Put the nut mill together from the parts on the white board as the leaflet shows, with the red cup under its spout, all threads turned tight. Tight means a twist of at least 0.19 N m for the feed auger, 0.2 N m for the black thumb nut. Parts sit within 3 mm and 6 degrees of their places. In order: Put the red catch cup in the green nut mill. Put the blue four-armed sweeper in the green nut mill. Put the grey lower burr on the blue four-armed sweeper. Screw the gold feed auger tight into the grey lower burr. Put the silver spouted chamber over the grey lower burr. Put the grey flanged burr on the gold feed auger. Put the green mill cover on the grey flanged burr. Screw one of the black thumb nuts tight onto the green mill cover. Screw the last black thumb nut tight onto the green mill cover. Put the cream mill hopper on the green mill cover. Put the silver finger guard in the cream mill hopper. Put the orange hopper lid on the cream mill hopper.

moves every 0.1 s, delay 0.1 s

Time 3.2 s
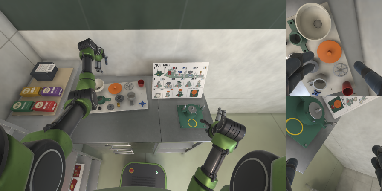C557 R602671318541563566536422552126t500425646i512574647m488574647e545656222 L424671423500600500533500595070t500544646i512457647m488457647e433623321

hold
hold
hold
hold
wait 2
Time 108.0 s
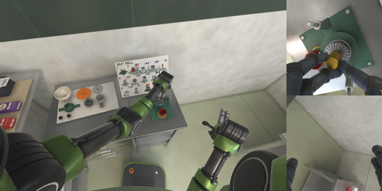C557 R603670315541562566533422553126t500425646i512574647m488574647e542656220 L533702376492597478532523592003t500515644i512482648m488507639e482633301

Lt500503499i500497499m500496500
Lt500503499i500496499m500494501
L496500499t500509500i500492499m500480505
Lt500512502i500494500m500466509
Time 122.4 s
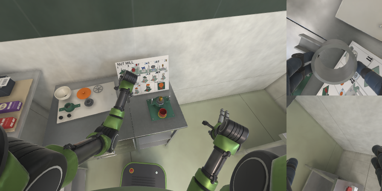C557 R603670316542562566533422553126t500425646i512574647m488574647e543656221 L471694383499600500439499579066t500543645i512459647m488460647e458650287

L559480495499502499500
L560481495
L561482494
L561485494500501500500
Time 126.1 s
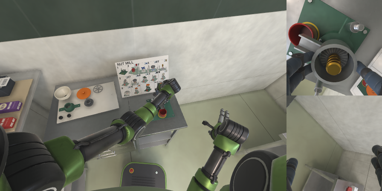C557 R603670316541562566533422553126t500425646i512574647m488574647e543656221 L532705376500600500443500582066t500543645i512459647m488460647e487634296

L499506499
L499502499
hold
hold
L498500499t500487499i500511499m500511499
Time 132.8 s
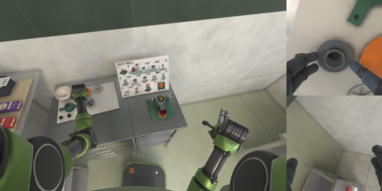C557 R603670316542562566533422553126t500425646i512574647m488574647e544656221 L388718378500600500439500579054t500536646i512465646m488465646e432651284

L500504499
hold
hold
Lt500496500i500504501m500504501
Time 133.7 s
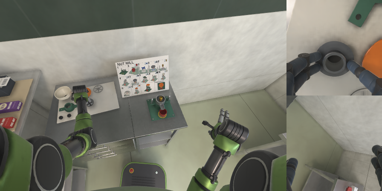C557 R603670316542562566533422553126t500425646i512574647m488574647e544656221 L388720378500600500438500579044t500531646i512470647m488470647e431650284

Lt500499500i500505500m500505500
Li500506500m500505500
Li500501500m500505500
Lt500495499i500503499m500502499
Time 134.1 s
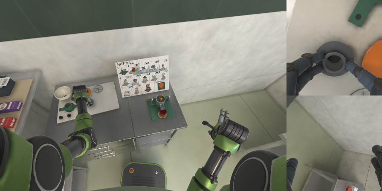C557 R603670316542562566533422553126t500425646i512574647m488574647e544656221 L388720377500600500438500579037t500529646i512474647m488475647e431650284

Lt500488497i500506498m500505498
Lt500483495i500511497m500509497
Lt500487496i500509498m500508498
L501497499
L501495499i500510497
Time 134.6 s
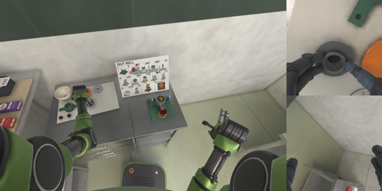C557 R603670316542562566533422553126t500425646i512574647m488574647e544656221 L388720377500600500439500579034t500527645i512475647m488476646e432650284

L501491499m500509498
L500486499t500487496i500512496m500510497
L500481499t500485495i500513496m500512496
L500480499t500484495i500514496m500513496
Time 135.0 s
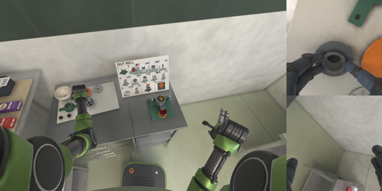C557 R603670316542562566533422553126t500425646i512574647m488574647e544656221 L389719377500600500438500579034t500526645i512475647m488476647e432651284

L501484499
hold
hold
hold
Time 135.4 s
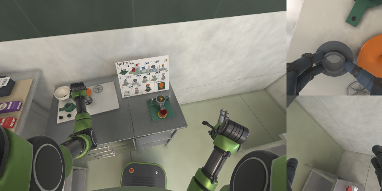C557 R603670316542562566533422553126t500425646i512574647m488574647e544656221 L388714377500600500438500579034t500526645i512475647m488476646e432651283

L513494499
L527491499
L542487499
L552484499
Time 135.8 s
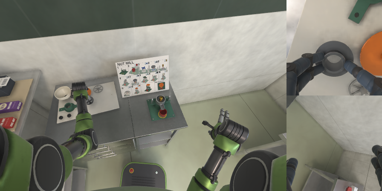C557 R603670316542562566533422553126t500425646i512574647m488574647e544656221 L392712377500600500439500579034t500526645i512475647m488476646e434652282

L560482499
L564481499
L565481499
L565481499
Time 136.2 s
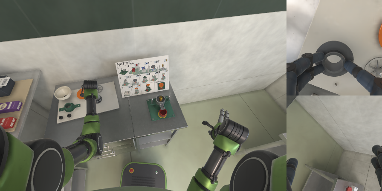C557 R603670316542562566533422553126t500425646i512574647m488574647e544656221 L412707378500600500439499579034t500526645i512475647m488476646e440654279

L565481499
L565482499
L565482499499500499500
L565481499
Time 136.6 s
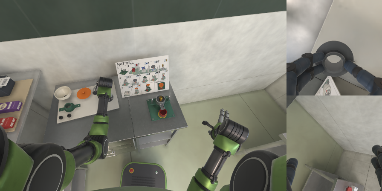C557 R603670316542562566533422553126t500425646i512574647m488574647e544656221 L435701378499600500438499579034t500526645i512475647m488476646e446654278

L565481499
L565481499
L565481499
L565481499
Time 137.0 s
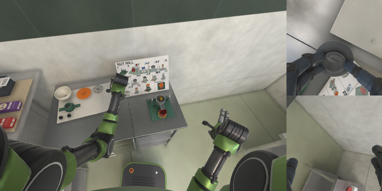C557 R603670316542562566533422553126t500425646i512574647m488574647e544656221 L459695378500600500438500579034t500526645i512475647m488476646e453653281

L565481499
L565482499499500500500
L565482499
L565483499
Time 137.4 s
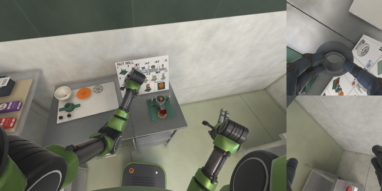C557 R603670316542562566533422553126t500425646i512574647m488574647e543656221 L482689379500600499438500579034t500526645i512475647m488476646e462650286

L565484498
L565486498
L565490497
L562494496500500499500
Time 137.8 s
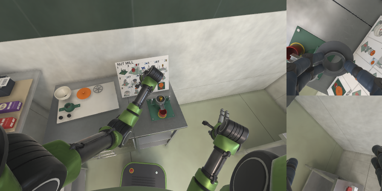C557 R603670316542562566533422553126t500425646i512574647m488574647e543656221 L506684379499600499438501579034t500526645i512475647m488476646e473643292

L556501494
L547507494
L533513493
L521514493
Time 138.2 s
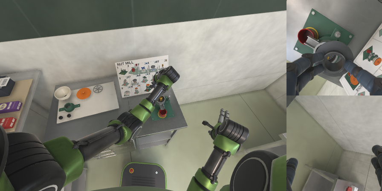C557 R603670316542562566533422553126t500425646i512574647m488574647e543656221 L526685378500600498438501579034t500526645i512475647m488476646e484636297

L510510495
L503503497500500500500
hold
hold
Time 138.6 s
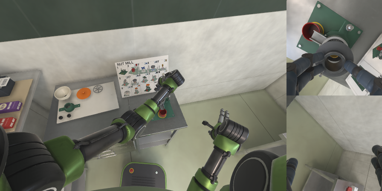C557 R603670316541562566533422553126t500425646i512574647m488574647e543656221 L532689376500600498438501579034t500526645i512475647m488476646e487634297

L499498499
hold
L499499499500500499500
L498501499
L497504499
L498507499
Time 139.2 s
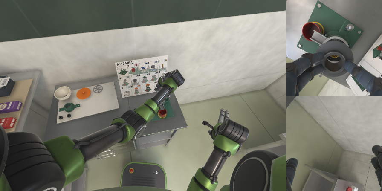C557 R603670316541562566533422553126t500425646i512574647m488574647e543656221 L532689376500600498438501579034t500526645i512475647m488476646e487634297

L498509499
L499510499
L499510499
L499510499t500485496i500515495
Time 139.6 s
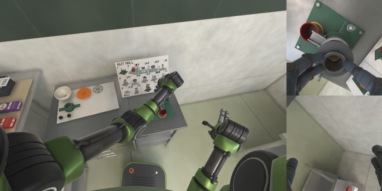C557 R603670316541562566533422553126t500425646i512574647m488574647e543656221 L532693376500600498438502579034t500526645i512475647m488476646e487634297

L499510499
L499510499
L499510499
L498509498
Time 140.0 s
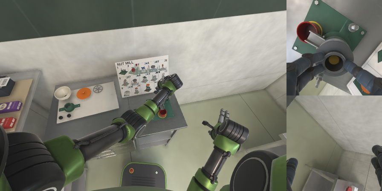C557 R603670316541562566533422553126t500425646i512574647m488574647e543656221 L532697377500600498438502579034t500526645i512475646m488477646e488633297

L498507499
L498505499
L499502499
hold
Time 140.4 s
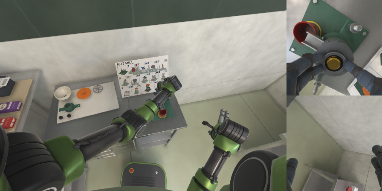C557 R603670316541562566533422553126t500425646i512574647m488574647e543656221 L532701376500600498438502579034t500526645i512475646m488477646e488633298

hold
L499500498t500488497i500511497m500509497
Lt500496499i500504499m500503499
Lt500501500i500499500m500499500
Lt500502500i500498500m500498500
Lt500503500i500497500m500497500
Lt500504500i500496500m500496500
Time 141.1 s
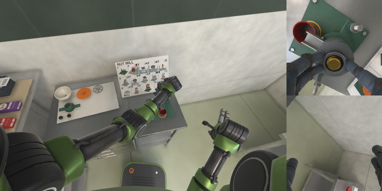C557 R603670316541562566533422553126t500425646i512574647m488574647e543656221 L532701377500600499438501579038t500529645i512473647m488475646e488633298

Lt500506500i500495500m500493500
Lt500506500
Lt500506500i500497500
hold
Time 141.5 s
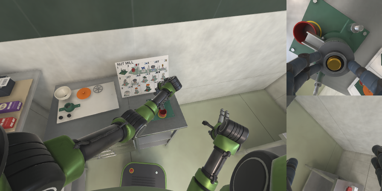C557 R603670316541562566533422553126t500425646i512574647m488574647e543656221 L532701377500600498438501579048t500534645i512469647m488469647e488633298

hold
Lt500499500
Lt500497500
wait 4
Lt500498500
L497500499
Lt500498501
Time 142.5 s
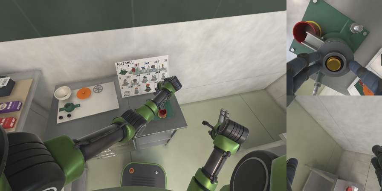C557 R603670316541562566533422553126t500425646i512574647m488574647e543656221 L532701377500600498438502579050t500535645i512468647m488468646e488633298

hold
hold
hold
L499495498m500500501
L499491498
